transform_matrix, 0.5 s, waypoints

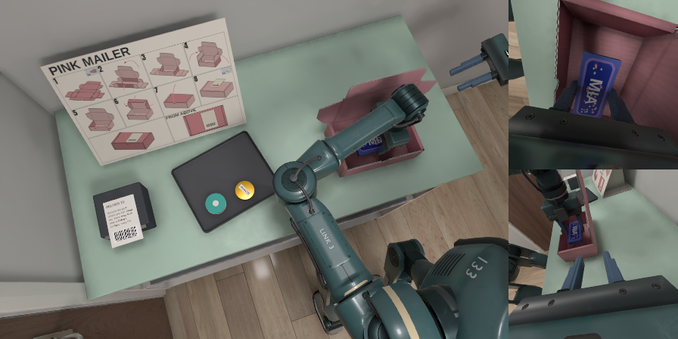R 535 -198 152, -2 86 -50, 100 1 -2, 35. L 460 17 58, -1 0 -100, 100 1 -1, 55. Base. Camera 188 422 958, 29 -7 -95, -25 -97 0
right matrix: 0.010 1.000 -0.018 0.535 0.503 0.011 0.864 -0.198 0.864 -0.018 -0.503 0.152; gripper: 0.035
left matrix: -0.013 1.000 -0.005 0.460 1.000 0.013 0.003 0.017 0.004 -0.005 -1.000 0.058; gripper: 0.055
base: 0.000 0.000 0.000

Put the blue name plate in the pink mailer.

right matrix: 0.010 1.000 -0.018 0.535 0.503 0.011 0.864 -0.197 0.864 -0.018 -0.503 0.152
left matrix: -0.013 1.000 -0.001 0.460 1.000 0.013 -0.005 0.017 -0.005 -0.001 -1.000 0.016; gripper: 0.051
